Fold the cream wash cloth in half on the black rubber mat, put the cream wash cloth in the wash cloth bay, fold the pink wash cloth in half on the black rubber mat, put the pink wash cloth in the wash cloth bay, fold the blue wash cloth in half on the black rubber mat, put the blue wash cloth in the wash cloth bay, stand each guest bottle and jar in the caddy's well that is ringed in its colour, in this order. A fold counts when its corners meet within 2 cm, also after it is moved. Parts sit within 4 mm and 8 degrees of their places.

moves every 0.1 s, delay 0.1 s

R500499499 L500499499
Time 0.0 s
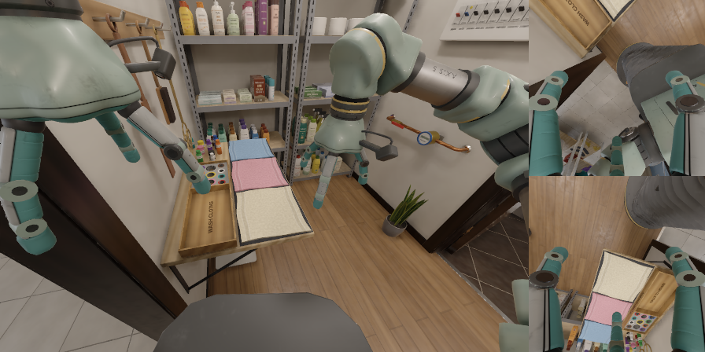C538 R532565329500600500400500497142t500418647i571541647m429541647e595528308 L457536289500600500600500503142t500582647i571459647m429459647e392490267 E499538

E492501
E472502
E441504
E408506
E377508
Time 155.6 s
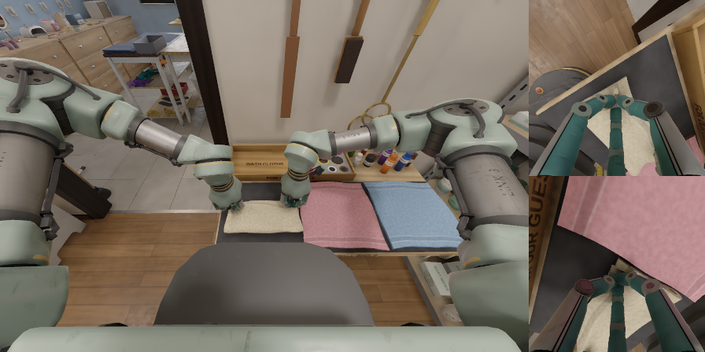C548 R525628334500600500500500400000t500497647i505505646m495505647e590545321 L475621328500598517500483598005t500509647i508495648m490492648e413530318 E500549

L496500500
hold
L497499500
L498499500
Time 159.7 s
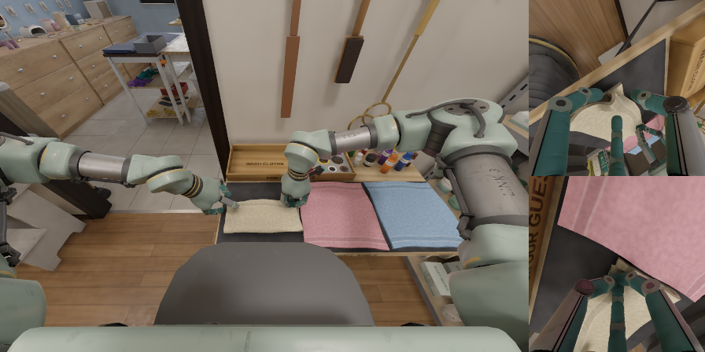C548 R525627334500600500500500400000t500497647i505505646m495505647e590545321 L471623331541588524490478597046t500531646i527484646m473485646e383546302 E500549

L509500499
L511499499
L512499499
L512499499
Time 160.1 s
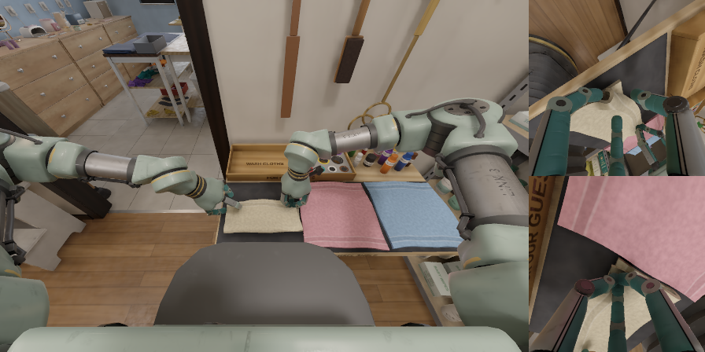C548 R525627334500600500500500400000t500497647i505505646m495505647e590545321 L474624331541588524489478597046t500531646i527484646m473485646e386547304 E500549

L511499499
L508499500
L505498501
L502498503
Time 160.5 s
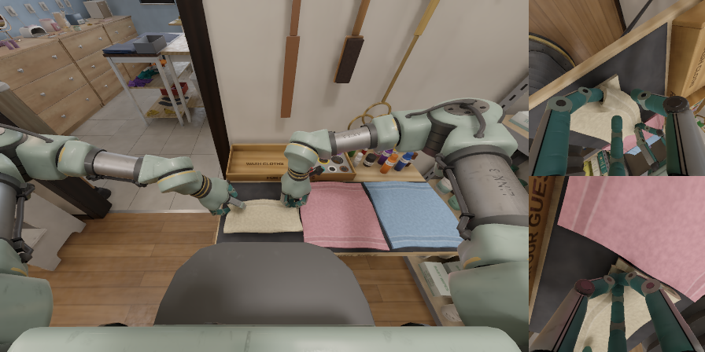C548 R525627334500600500500500400000t500497647i505505646m495505647e590545321 L477624331541588524489478597046t500531646i527484646m473485646e388548306 E500549

L501498505
L501498506
L501498507
L501498508e504497503
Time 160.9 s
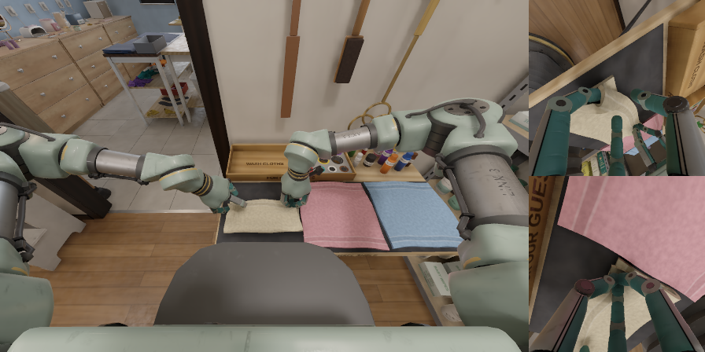C548 R525627334500600500500500400000t500497647i505505646m495505647e590545321 L477623333541588524490478597046t500531646i527484646m473485646e388547306 E500549

L500498508e502496502
L500498508e502496502
L500498508e502497502
L500498508e502498502
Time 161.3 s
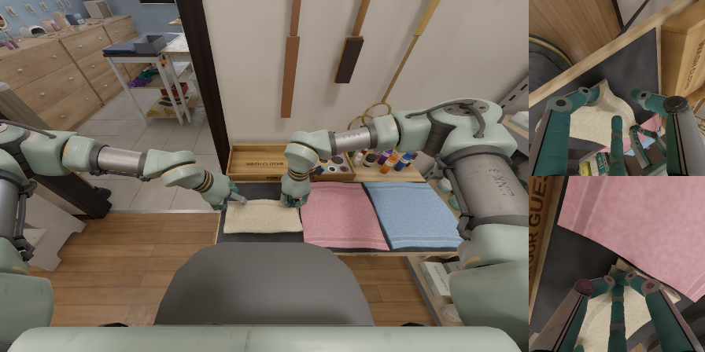C548 R525628334500600500500500400000t500497647i505505646m495505647e590545321 L477623336541588524490478597046t500531646i527484646m473485646e389546306 E500549

L500498508e502498502
L500498507e503500502
L500498507e502498502
L499498507
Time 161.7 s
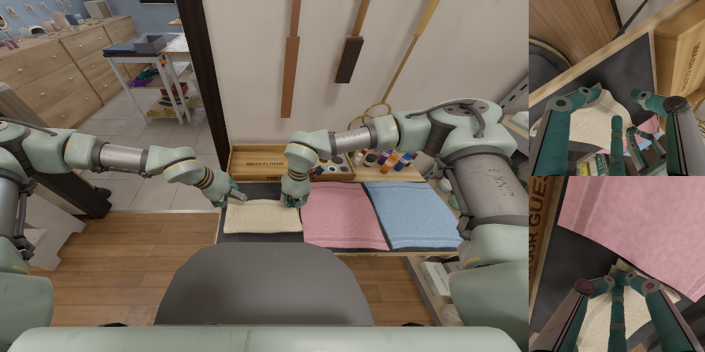C548 R525628334500600500500500400000t500497647i505505646m495505647e590545321 L476623339541588524489478597046t500531646i527484646m473485646e389546307 E500549

L499498507
L499499507
L499499507
L500498506
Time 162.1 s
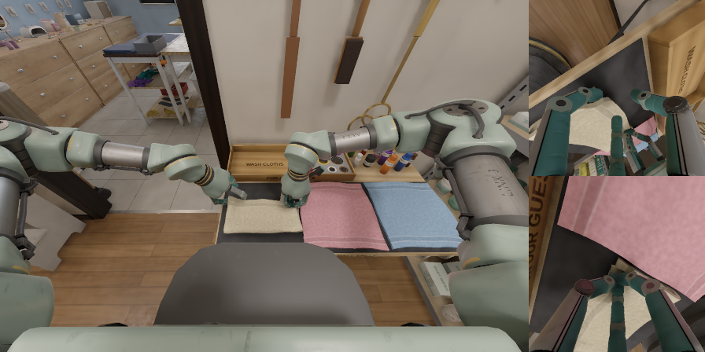C548 R525628334500600500500500400000t500497647i505505646m495505647e590545321 L476623341541588524489478597046t500531646i527484646m473485646e390546307 E500549

L500498505
L500498505
L500498504
hold
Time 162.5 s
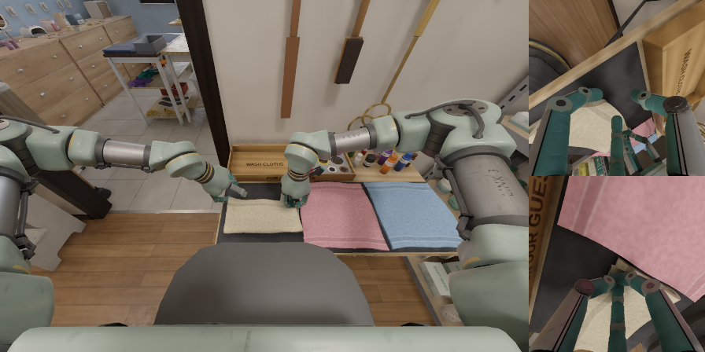C548 R525628334500600500500500400000t500497647i505505646m495505647e590545321 L476623343541588524489478597046t500531646i527484646m473485646e390545307 E500549

L500498501
hold
hold
L500499499
hold
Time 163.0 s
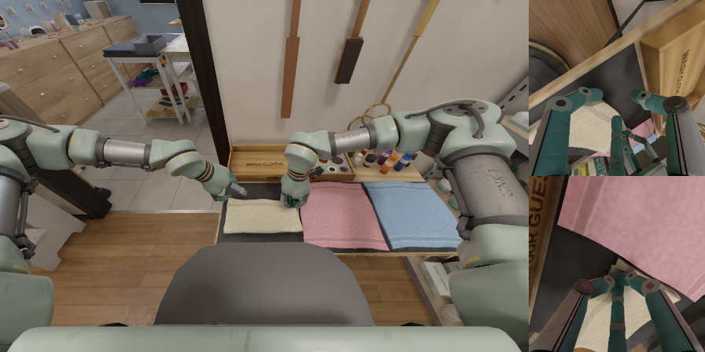C548 R525628334500600500500500400000t500497647i505505646m495505647e590545321 L476623344541588524489478597046t500531646i527484646m473485646e390545307 E500549

R501499499 L500499500
R501498499 L500499502
R501496499t500526481i470481472m531480470 L499499505
R501494499t500514490i482487485m519487484 L499499508
R501492499t500498498i498497497m502497496 L499498509
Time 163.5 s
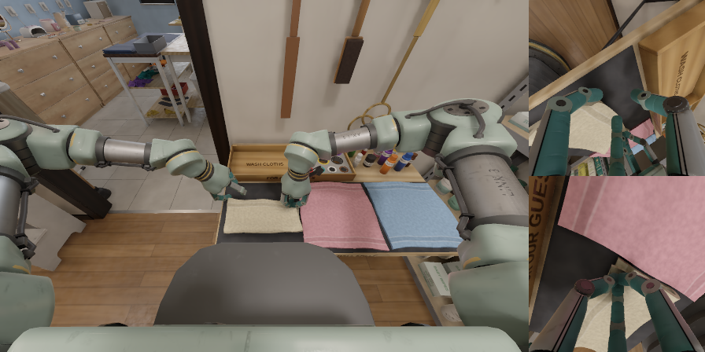C548 R525627334500600500500500400000t500496647i505505646m495505647e590545320 L475623345541588524489478597046t500531646i527484646m473485646e390545307 E500549

R501490499t500492500i505501500m495501499 L499498508
R500489499t500492500i506503500m494503500 L499497507
R500489499 L499497505
R500489499t500493500i507504501m493504501 L500496502499500501500t500501500m499500500
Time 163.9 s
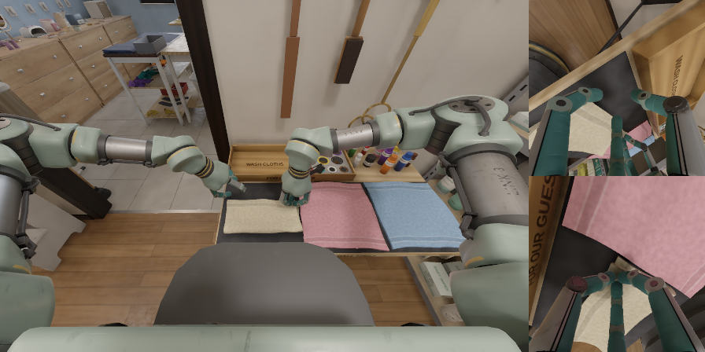C548 R525625334500600500500500400008t500487646i510506646m490506646e590543320 L475623348541588524489478597046t500531646i527484646m473485646e391545308 E500549

R500489499m495503500 L500494499498501504500
R499489499t500493500i507504500m493504500 L500490497497502507500t500502500i501499500m498499500
R498489499t500494500i505503500 L501487495495502511500
R498489499t500493500i506504500m494504500 L501485493494502512500t500502500i502499500m498499500
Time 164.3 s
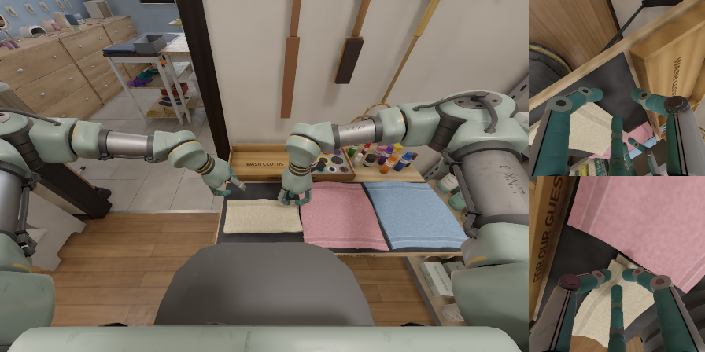C548 R525621334500600500500500400023t500480646i517510646m483510646e590541320 L475621348536591521492480598049t500533647i528484646m472484646e393541309 E500549

R498489499t500494500i505503500m495503500 L501485492493502513500m499499500e525471512
R498489499t500493500i506504500m494504500 L502486491493502513500t500502500i502499500m498499500e527473512
R497489499i505503500m495503500 L502487491493502513500m499499500
R497489500t500493500i507504500m493504500 L503488490493501512500t500502500i502499500m498499500
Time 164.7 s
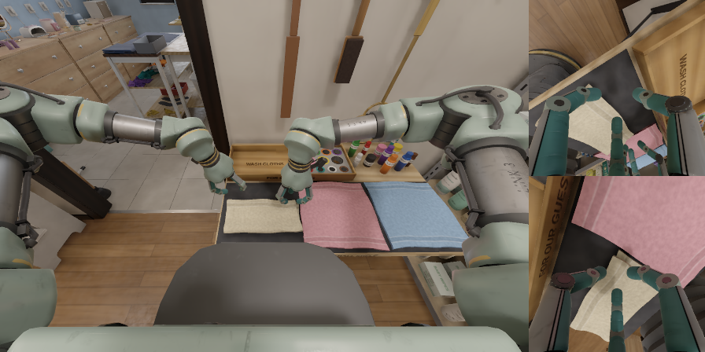C548 R524618334500600500500500400038t500472646i523514647m477514646e590539320 L475616345523596514496487599053t500535647i530483646m470483646e401532313 E500549

R497489500 L504490490494501512500
R498490501t500494500i505503500m494503500 L505491489494501511500t500502500i502499500m498499500
R498490501 L507492488494501511500m499499500
R498490501t500496500i504502500m496502500 L507492488495501510500m499499500
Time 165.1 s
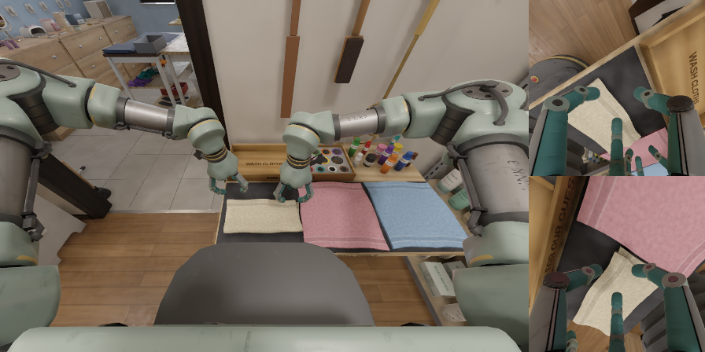C548 R523615335500600500500500400052t500466646i529517647m471517646e589537320 L475614342511599507499493600057t500537647i531482646m468482647e408527315 E500549

R497491501 L507493489495500509500t500501500
R497492501t500497500i503502500m497501500 L506494490496500507500t500501500i501500500m499499500
R498493500i502501500 L505495491496500506500
R498495500 L504497493497500505500
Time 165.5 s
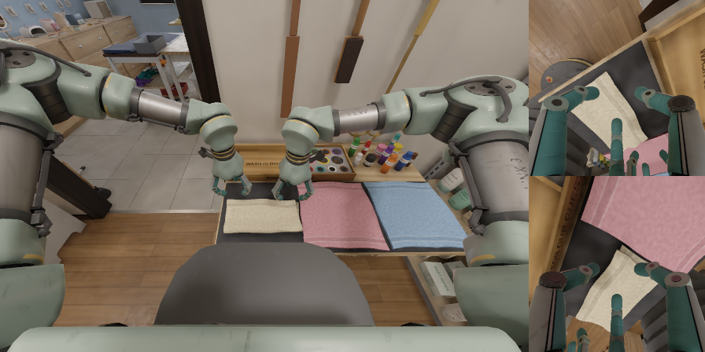C548 R522613335500600500500500400059t500463646i532519647m467518647e588535320 L477612339503600502499498600059t500538647i532482646m468481647e415523317 E500549

R499496499
hold
hold
hold
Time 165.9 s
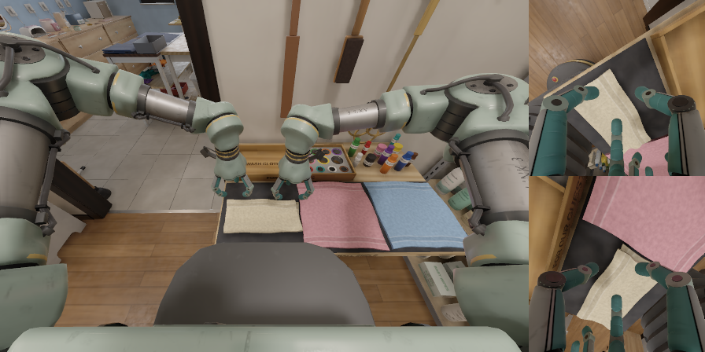C548 R522612335500600500500500400060t500462646i533519647m467519647e588535320 L478612338500600500499500600059t500538647i532482646m467481647e417523318 E500549

R499500494501500500500 L500499494501500500500
R499501489t500501500i499499500m501500500 L502500488
R498503483502500500500 L503502481502500500500
R497504479503500500500 L504503476503500500500t500499500i499500500m501501500
R496505475504500500500 L505505473504500500500
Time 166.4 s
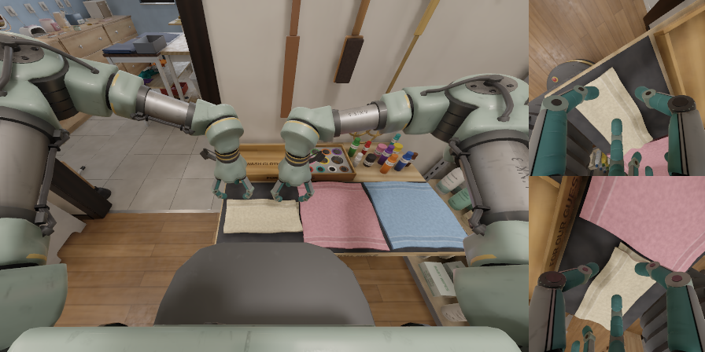C548 R521613332500600501500501400058t500463646i532518647m467519647e588536320 L478612334499600501499499600059t500538647i532482646m467481647e417522318 E500549

R495505472504500500500i499500500 L505505470504500499500
R495506470504500500500t500501500m501500500e494500502 L506506468504500499500t500496499i495503499m505503499
R495507470504500500500e493501503 L506507467504500500500t500499500i499500500m501500500
R495507470504500500500t500504499i495497499m505497499e491503504 L506508467504500500500t500496499i495503499m505503499
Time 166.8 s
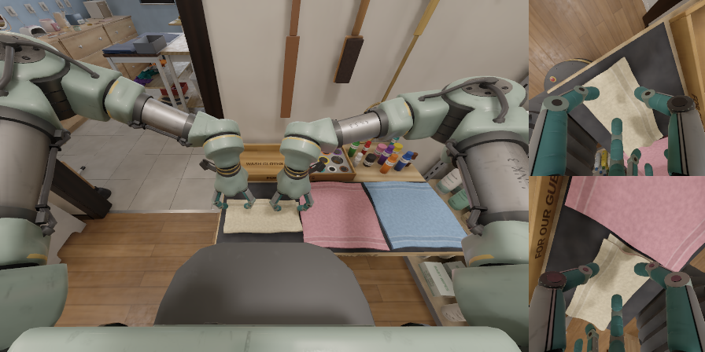C548 R520615324500600506500506400057t500463646i531518647m468519647e587536320 L480614326500600506499494600054t500535646i530483646m470483646e418523318 E500549

R496508470504500500500t500500501i500499500m500499500 L505508468504500500500t500501501i501499501m499499501
R496509471t500503499i495497499m504497499 L505509469503500500500
R496509473503500500500t500499500i502501500m499501500 L505509471503500500500
R496509477503500500500 L504509474503500500500
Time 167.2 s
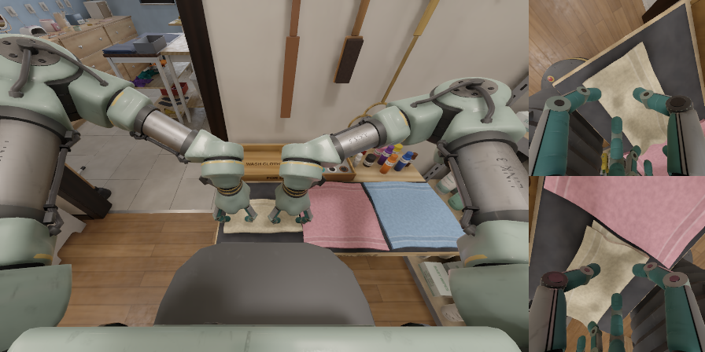C548 R519618315500600510500510400051t500466646i528516646m471517646e583538322 L481618316500600510499490600054t500536647i530482647m470483647e422525320 E500549

R497509480t500499501i502501501m499501501 L504509478t500499500
R498510484502500500500 L503510483502500500500e513508505
R498510488 L502510487
R499510492 L502510492
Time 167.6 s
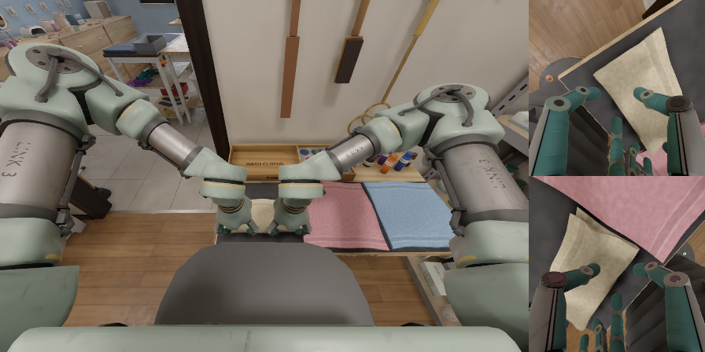C548 R517621310500599513500513401054t500465647i530517647m470518647e580541324 L483621310500599513499487599054t500535647i530482647m470482647e426527322 E500549

R500510495 L501510495
R500509498 L500510498
R500509499 L500509499
R500508499 L500509499
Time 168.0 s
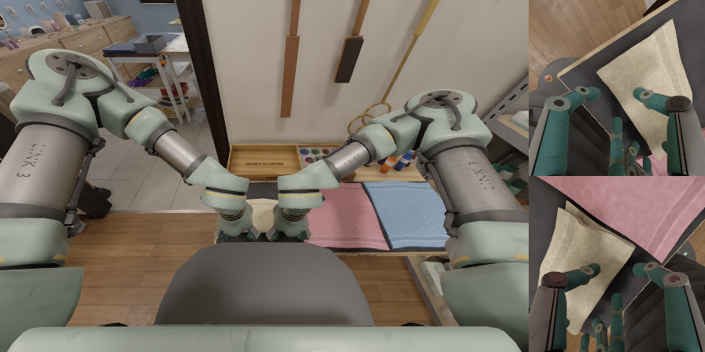C548 R517624308500599513500513401054t500465647i530517647m470518647e579544324 L483624308500599513499487599054t500535647i530482647m470482647e428530323 E500549

R500508499 L500508499
R500508499 L500508499
R500507499 L500506499
R500506499 L500505499
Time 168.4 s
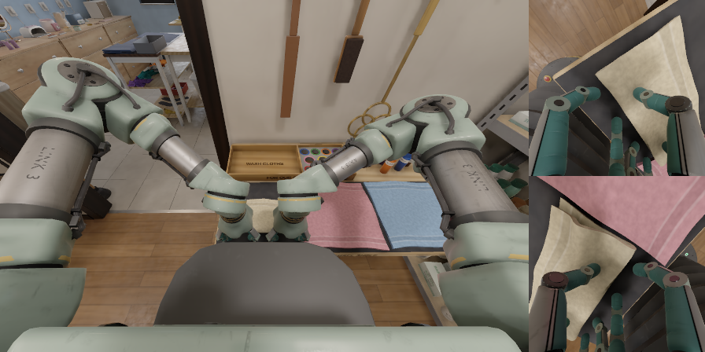C548 R517627308500599513500513401054t500465647i530517647m470518647e579546324 L483627308500599513499487599054t500535647i530482647m470482647e428532324 E500549

R500504499 L500504499
hold
L500501499
hold
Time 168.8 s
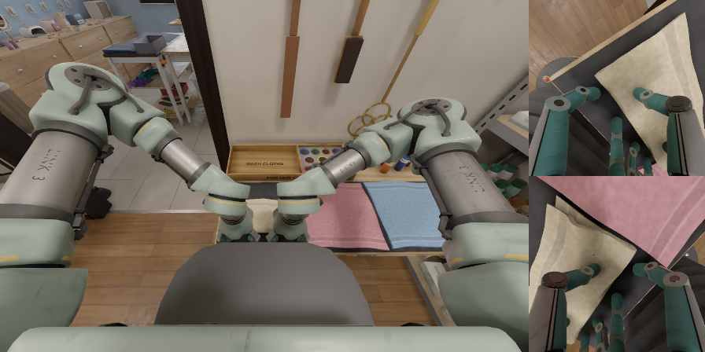C548 R517628308500599513500513401054t500465647i530517647m470517647e579547324 L483628308500599513499487599054t500535647i530482647m470482647e428533324 E500549

Ri500501500 Li500500499
hold
Rt500500499 Lm500500499
R500501500501500500500t500503499i496499499m503498499 L500500500501500500500t500497499i498502500m503502499
R500501501t500508498i491495498m509495498 Lt500493498i492505499m508505498
R500501502502500500500t500515496i482490494m518490494 L500500501t500485495i483510494m517510494
R500501502t500523491i472484486m528484486 L500500502502501500500t500477491i473516487m527516487
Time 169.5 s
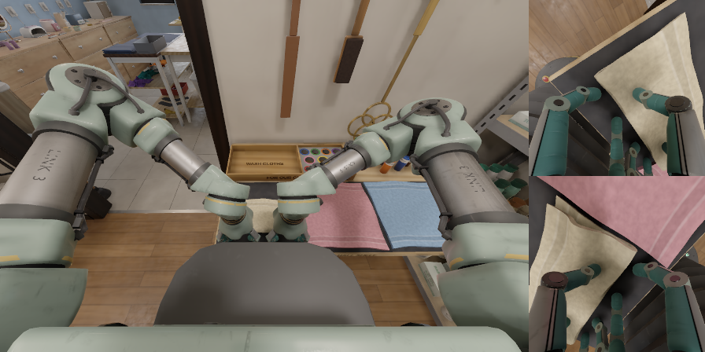C548 R517629309500599513500513401044t500469646i526515645m474515646e579547324 L483628309500599513499487599045t500531646i526485646m474485645e428533324 E500549

R500500502502500500500t500522491i475486486m525486486 L500499502t500478492i475514487m525514487
R500499501502500500500t500511497i489493496m511493496 L499499502503500500500t500509504i508495505m491495505
R500499502503500500500t500502502i501500504m499500504 L499498502t500508506i509495508m491495508
R500499502t500499503i504502505m494502506 L500499502503500500500t500503503i505498505m495498505
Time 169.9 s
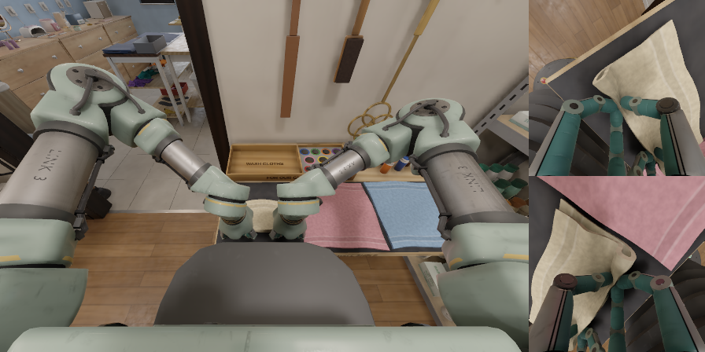C548 R517629310500599515500515401003t500485641i506504638m495504637e579547324 L483629310500599515500485599014t500519643i511493641m489493641e429533324 E500549

R500499503503500500500t500501502i503501504m496502505 L500499503t500493498i493504498m507504498
R500499503503500500500t500503501i501500503m498500503 L500499503503500500500t500492498i492505498m508505498
R500499503503500500500t500502501i501499502m499500502 L500499503503500500500t500495499i495503499m505503499
R500499503503500499500t500497502i504501503m495502503 L500499502504500500500t500500501i502499502m498499502
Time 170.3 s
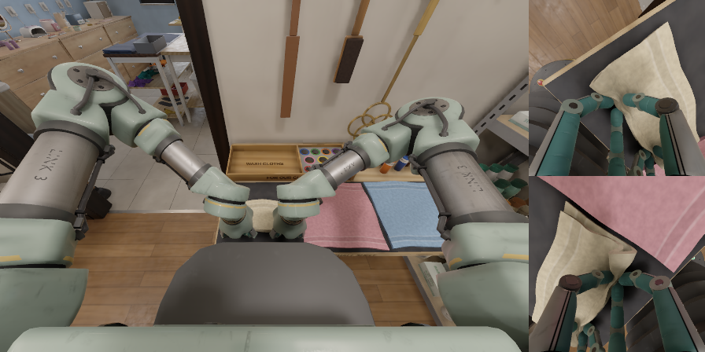C548 R517629311500598518500518402007t500487644i509507643m492506642e578546325 L483628311500598518500482598011t500516644i510494643m489494643e429533324 E500549

R500500503504500500500t500495502i507502503m493503503 L500499502504500500500t500503502i506497503m495498503
R500500503504500500500t500494502i507503503m492503504 L500500502504500500500i507496503m494497503
R500500503505500500500t500497502i504501502m495501503 L500500503504500500500t500501501i500500501m500500501
R500500503505500500500t500498501m496500502 L500500503505500500500t500493497i489507495m511507495
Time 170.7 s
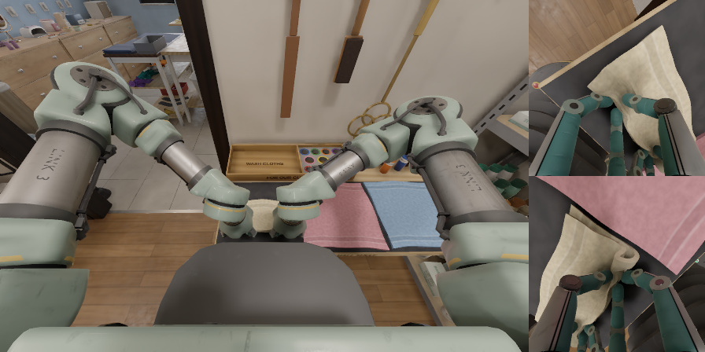C548 R517629312500598522500522402015t500484645i512509645m488509645e577546325 L483628312500598522500478598018t500518646i515491646m486491646e430533325 E500549

R500500503505500500500t500508497i492493496m506494496 L500499503505500500500t500484492i478513486m521513486
R500500504504500500500t500517491i481487487m518487488 L500499503504500500500t500475485i470518475m530518475
R500500504503500500500t500525484i471482476m528482477 L500499503t500477486i474515478e504496500
Rt500523485i474483477m525484478 L500499502m522515481e502495500
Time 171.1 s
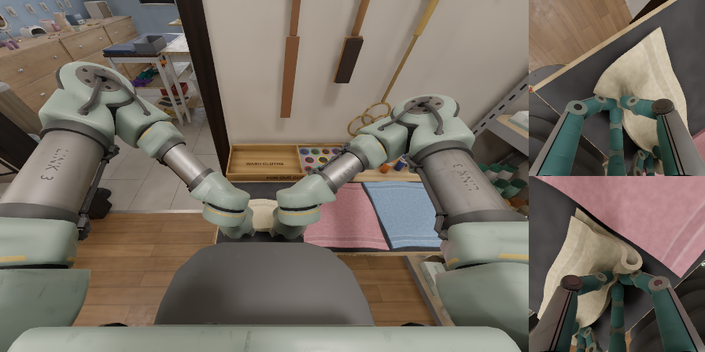C548 R517629313500596526500526404003t500488644i507506643m494505642e576546325 L483628313500596527500473596001t500512643i506496642m496496641e432533325 E500549

R500498501i476484479m522485481 L500498501e502497499
Lm522515480
L500499500501500500500
Li474515478
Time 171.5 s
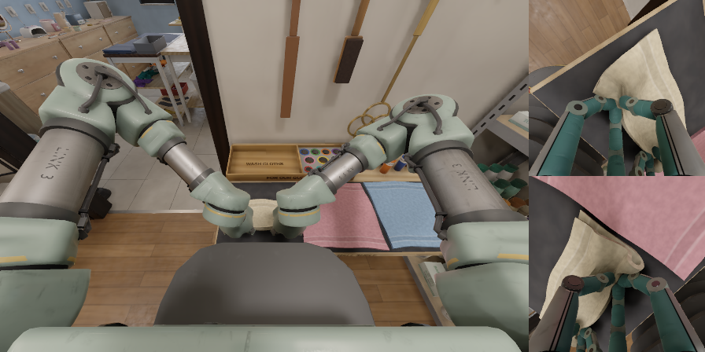C548 R517629314500596527500527404001t500489643i506506642m496505641e576546325 L483628314500596527500473596001t500512643i507496642m496495641e432532325 E500549

hold
hold
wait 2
R500496501 L500495501
R500491503 L500491502
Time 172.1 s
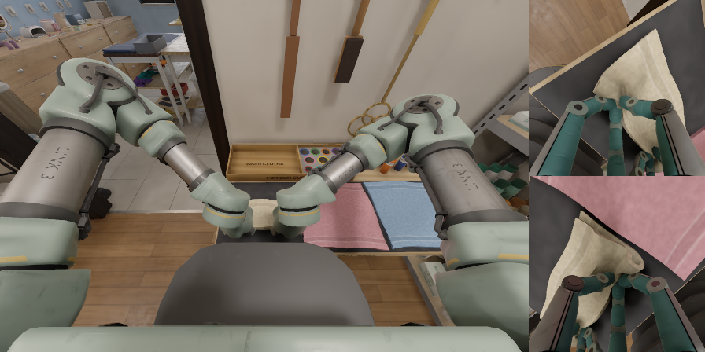C548 R517628314500596527500527404001t500489643i506506642m496505641e576545325 L483628314500596528500472596001t500512643i507496642m496495641e432532325 E500549

R500486505e504487498 L501486504
R501483505 L501484505m522515480
R501481506 L501481507
R502479508 L501479509
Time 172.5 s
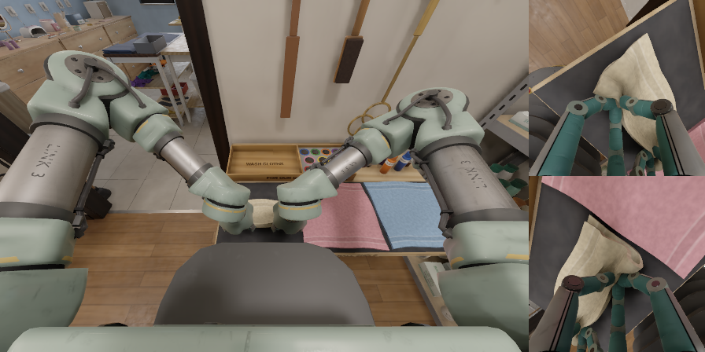C548 R518624316500596527500527404001t500489643i506506642m496505641e577541324 L483624315500596528500472596001t500512643i507496642m496496641e431528323 E500549

R502478510 L502477510
R502476512 L502476512
R502475513 L502475514
R501474515 L502474516
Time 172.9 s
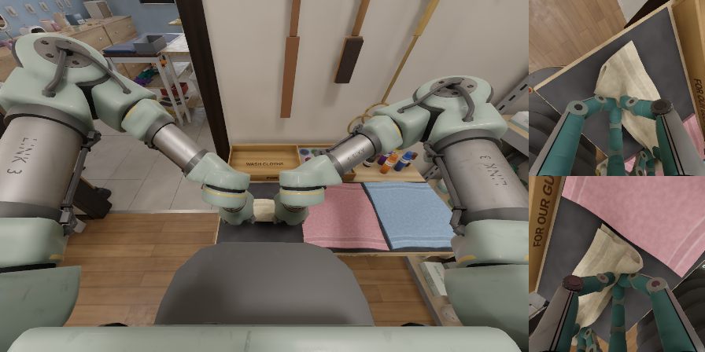C548 R518617319500596527500527404001t500489643i506506642m496505641e581536323 L484617319500596528500472596001t500512643i507496642m496496641e428522321 E500549

R501474518 L501474518
R500473521 L501473520e490481490
R500473523 L500473523e490481489
R499473525 L499473525e491481489
